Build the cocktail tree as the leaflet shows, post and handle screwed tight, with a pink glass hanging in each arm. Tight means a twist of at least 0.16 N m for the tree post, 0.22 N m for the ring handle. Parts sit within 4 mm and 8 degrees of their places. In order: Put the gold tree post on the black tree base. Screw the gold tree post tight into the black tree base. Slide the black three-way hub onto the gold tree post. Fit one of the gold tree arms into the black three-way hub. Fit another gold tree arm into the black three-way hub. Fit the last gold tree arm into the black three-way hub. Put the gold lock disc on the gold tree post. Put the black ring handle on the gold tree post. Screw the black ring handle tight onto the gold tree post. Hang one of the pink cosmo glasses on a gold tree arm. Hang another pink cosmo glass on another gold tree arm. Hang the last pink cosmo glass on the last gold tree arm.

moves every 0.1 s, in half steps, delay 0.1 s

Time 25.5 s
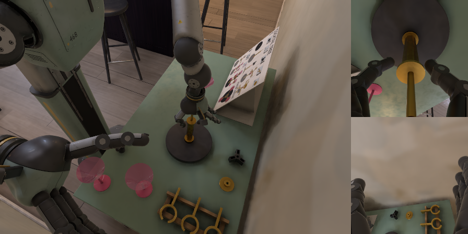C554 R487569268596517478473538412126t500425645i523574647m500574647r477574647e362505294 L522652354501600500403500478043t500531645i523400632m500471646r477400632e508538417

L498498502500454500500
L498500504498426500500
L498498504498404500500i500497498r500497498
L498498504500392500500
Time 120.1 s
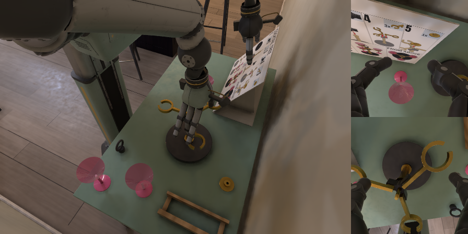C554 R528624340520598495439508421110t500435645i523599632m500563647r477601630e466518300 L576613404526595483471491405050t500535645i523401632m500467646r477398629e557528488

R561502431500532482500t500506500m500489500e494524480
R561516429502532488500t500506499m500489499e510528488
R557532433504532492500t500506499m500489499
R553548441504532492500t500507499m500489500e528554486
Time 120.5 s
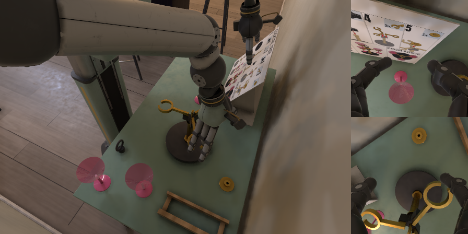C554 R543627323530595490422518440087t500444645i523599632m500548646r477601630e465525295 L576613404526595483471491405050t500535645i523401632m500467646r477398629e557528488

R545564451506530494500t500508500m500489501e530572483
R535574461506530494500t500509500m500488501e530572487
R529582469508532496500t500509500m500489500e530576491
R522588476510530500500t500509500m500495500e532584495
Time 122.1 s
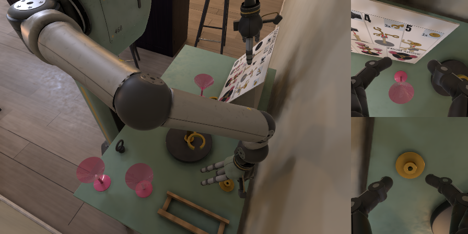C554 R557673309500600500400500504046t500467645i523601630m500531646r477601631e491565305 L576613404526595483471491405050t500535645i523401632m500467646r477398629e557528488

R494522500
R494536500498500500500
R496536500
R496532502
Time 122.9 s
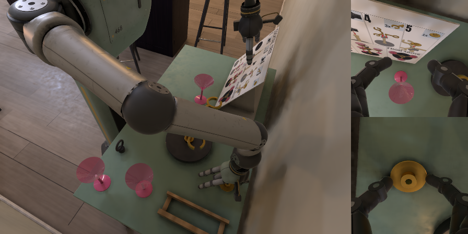C554 R556684309500600500400500504046t500467645i523602629m500531646r477601631e492572307 L576613404526595483471491405050t500535645i523401632m500467646r477398629e557528488

Rt500501500m500499500r500502498
Rt500505500m500495500
R498498500t500508500m500492500
Rt500511500m500494500
Rt500504499i500499501m500494499r500502498
Rt500506498i500496504m500488497r500499500
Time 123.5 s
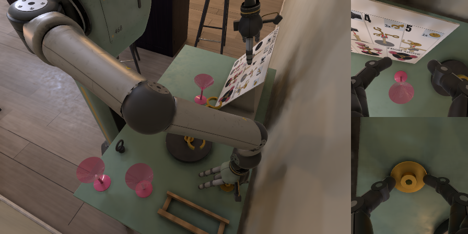C554 R556684309500600500400500504035t500473645i523602629m500526647r477600632e492572307 L576613404526595483471491405050t500535645i523401632m500467646r477398629e557528488

Rt500508497i500494505m500483495r500496503
Ri500494505r500494505
Ri500494505r500495504
Ri500494505r500497502
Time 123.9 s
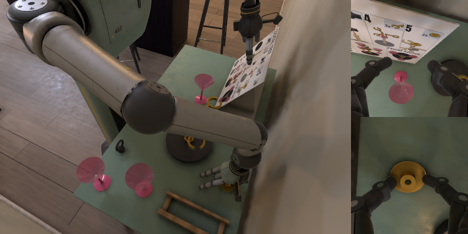C554 R556684309500600500400500504035t500473645i523597634m500526647r477592638e492572307 L576613404526595483471491405050t500535645i523401632m500467646r477398629e557528488

Ri500493505r500497502
Ri500493505
Ri500496503r500498501
R498498500i500496503r500498501
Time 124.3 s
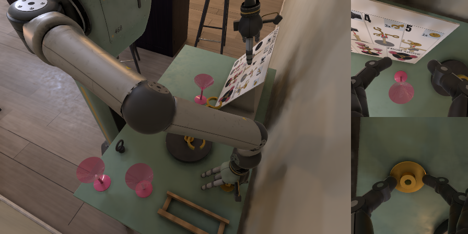C554 R556684309500600500400500504035t500473645i523590639m500526647r477589640e492572307 L576613404526595483471491405050t500535645i523401632m500467646r477398629e557528488

R498490500i500498501r500498501
R498476500500498500500i500499500r500496502
R498458500500496500500
R498440502500490500500r500496502
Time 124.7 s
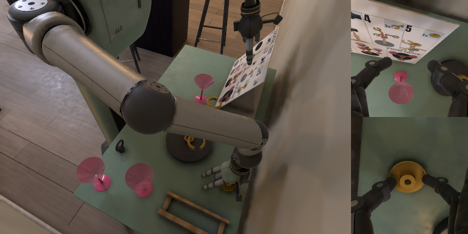C554 R556681309500600499400500503035t500473645i523584643m500525647r477586642e491569306 L576613404526595483471491405050t500535645i523401632m500467646r477398629e557528488

R494422502500484500500i500505497r500496502
R490410502500482500500
R484404502502480500500r500496502
R478398502502478500500e476428486
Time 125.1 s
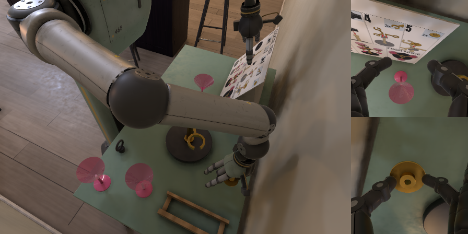C554 R555664309500600499400500491035t500472645i523587641m500525647r477582644e487556302 L576613404526595483471491405050t500535645i523401632m500467646r477398629e557528488

R468400505500478502500
R460402509500478502500
R450410517500476502500
R444418525502478500500
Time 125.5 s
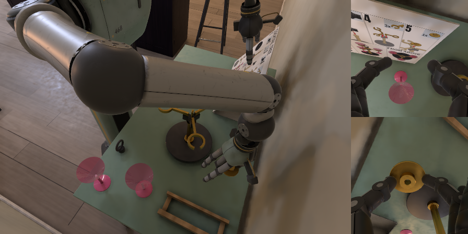C554 R548642310500600499403500474035t500472645i523589640m500525647r477580645e478541297 L576613404526595483471491405050t500535645i523401632m500467646r477398629e557528488

R439428537502478500500
R437438549500478502500
R441448565500478502500
R447458577500478502500e484458510
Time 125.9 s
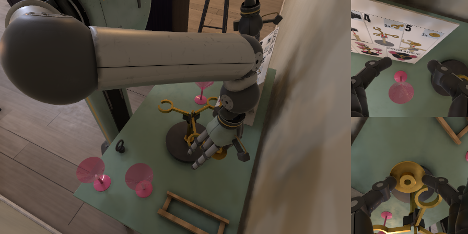C554 R535627319500600499409500458035t500472645i523589640m500525647r477580645e468532294 L576613404526595483471491405050t500535645i523401632m500467646r477398629e557528488

R452468585500478502500e496450522
R458476591502478502500e508462526
R464482595502478502500
R470486595502478500500
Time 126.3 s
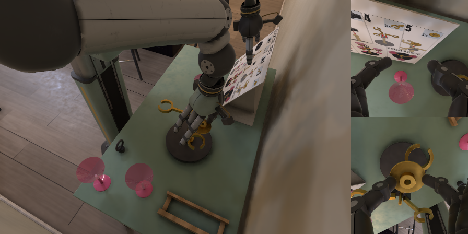C554 R525621338500600499418500443035t500472645i523589640m500525647r477580645e469523299 L576613404526595483471491405050t500535645i523401632m500467646r477398629e557528488

R474490586500482500500
R477494568500486500500
R479496548502490502500
R484500528
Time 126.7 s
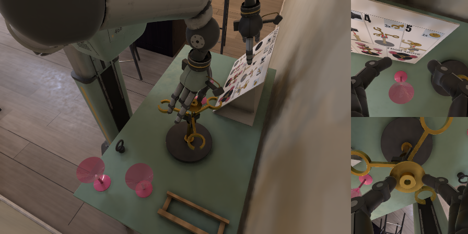C554 R520619354500600499425499434035t500472645i523589640m500525647r477580645e473521303 L576613404526595483471491405050t500535645i523401632m500467646r477398629e557528488

R488500512502498500500
hold
hold
hold
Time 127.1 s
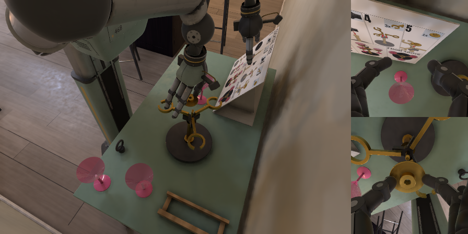C554 R518620358500600500426500432035t500472645i523589640m500525647r477580645e474521304 L576613404526595483471491405050t500535645i523401632m500467646r477398629e557528488

R504510494498500498500
R508520486
R510526484498500498500
R508524486498500496500
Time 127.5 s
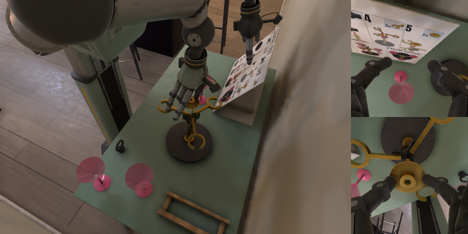C554 R520623356500600499426500432035t500472645i523589640m500525647r477580645e475524304 L576613404526595483471491405050t500535645i523401632m500467646r477398629e557528488

R504520492
R498514496e506502504
R498506500e506498506
Re504500504
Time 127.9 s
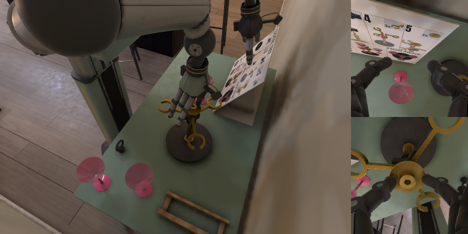C554 R521627354502600498426500432035t500472645i523589640m500525647r477580645e476524304 L576613404526595483471491405050t500535645i523401632m500467646r477398629e557528488

R498500500
hold
hold
R496500500498500500500
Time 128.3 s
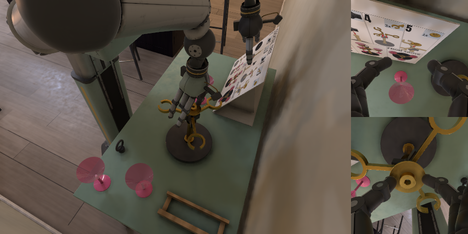C554 R521627354502600498426500432035t500472645i523589640m500525647r477580645e476525304 L576613404526595483471491405050t500535645i523401632m500467646r477398629e558528488

R496502502
R496502502
R496504500
R498504500
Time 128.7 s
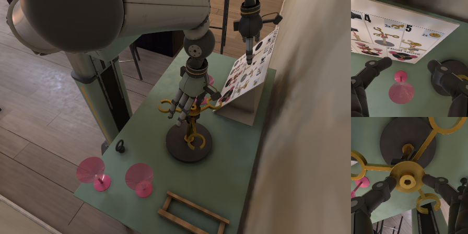C554 R521628354502600497426499432035t500472645i523589640m500525647r477580645e477525304 L576613404526595483471491405050t500535645i523401632m500467646r477398629e557528488

R498506500
R498506500
R498504500
R498506500
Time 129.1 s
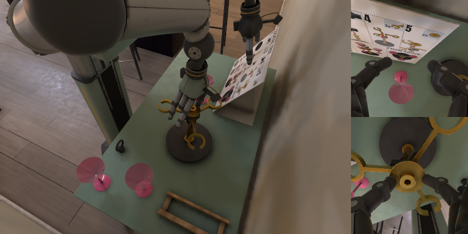C554 R521629354502600497426499432035t500472645i523589640m500525647r477580645e478526304 L576613404526595483471491405050t500535645i523401632m500467646r477398629e557528488

R496508500
R496508500
R496506500
R498506500
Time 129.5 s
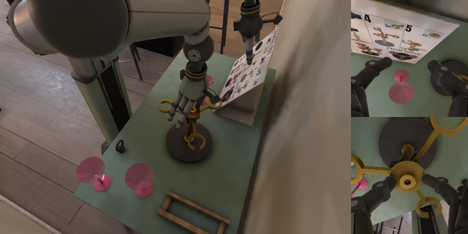C554 R521631354502600497426500432035t500472645i523589640m500525647r477580645e478527304 L576613404526595483471491405050t500535645i523401632m500467646r477398629e557528488

R498498500
hold
hold
hold
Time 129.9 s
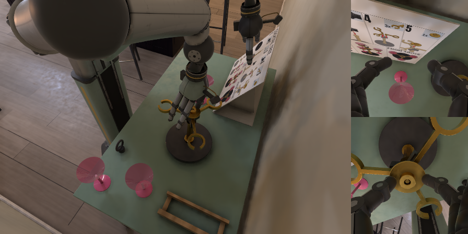C554 R521631354502600497426499432035t500472645i523589640m500525647r477580645e478527304 L576613404526595483471491405050t500535645i523401632m500467646r477398629e557528488

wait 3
R498500500
hold
R498500502
hold
hold
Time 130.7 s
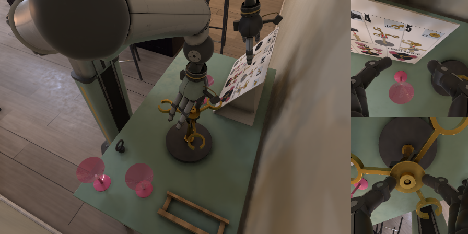C554 R521631354502600497426500432035t500472645i523589640m500525647r477580645e478527304 L576613404526595483471491405050t500535645i523401632m500467646r477398629e557528488

R496498500
hold
R496498500
R496498498
hold
R498498498
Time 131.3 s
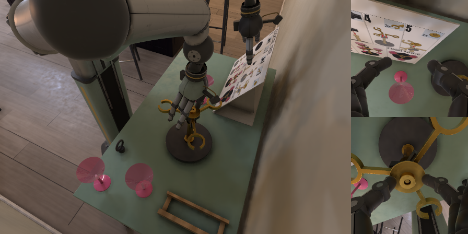C554 R521631354502600497427500432035t500472645i523589640m500525647r477580645e478527304 L576613404526595483471491405050t500535645i523401632m500467646r477398629e557528488

hold
R498500500
R498500502
hold
R498500500
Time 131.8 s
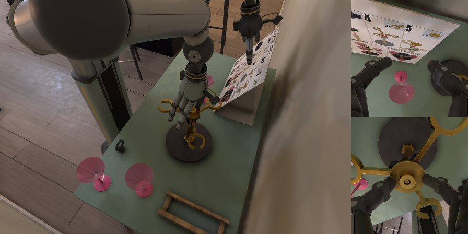C554 R521631354502600497426500432035t500472645i523589640m500525647r477580645e478527304 L576613404526595483471491405050t500535645i523401632m500467646r477398629e557528488

R496502500
R496504500
R498506500
R498506500498500500500
